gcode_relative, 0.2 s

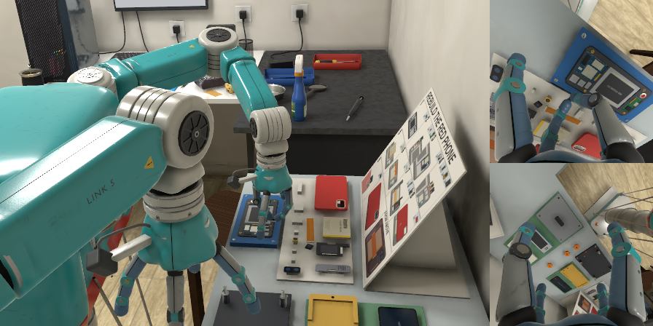R 316 -329 285, 0 0 -100, 0 100 0, 126, tips 0 -73 123, 72 0 123, 0 72 123, -72 0 123. L 417 207 58, 0 0 -100, -95 33 0, 2, tips 0 7 123, 83 0 118, 0 -9 122, -83 0 118. Base. Camera 410 -782 687, -4 89 -45, 100 2 -5

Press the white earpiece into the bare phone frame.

T2 G91 G1 X-10.7 Y17.5 Z-11.3 A0.0 B0.0 C0.0 S0.0
